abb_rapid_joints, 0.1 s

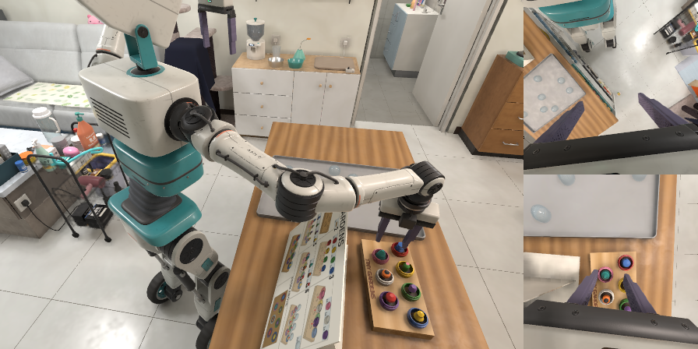R joints 112 100 -116 68 -86 81 -53, 298 -709 109, 12 5 -99, 35 -94 0, 60. L joints 143 15 -114 72 140 -101 51, 432 89 467, 0 0 -100, 0 100 0, 128. Torso joints 388. Base. Camera -345 -760 781, 60 50 -63, 64 -77 0
T_ROB_R: MoveAbsJ [112.3,99.7,-115.7,67.6,-85.8,80.7,-52.6], vmax, fine, tool0;
T_ROB_R: g_MoveTo 60.0;
T_ROB_L: MoveAbsJ [143.4,15.4,-113.5,72.0,139.9,-101.5,50.8], vmax, fine, tool0;
T_ROB_L: g_MoveTo 128.0;
Set_torso [388.0];
Set_base [0.0,0.0,0.0];

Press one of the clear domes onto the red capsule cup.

T_ROB_R: MoveAbsJ [110.0,94.4,-117.3,70.0,-83.1,76.9,-45.0], vmax, fine, tool0;
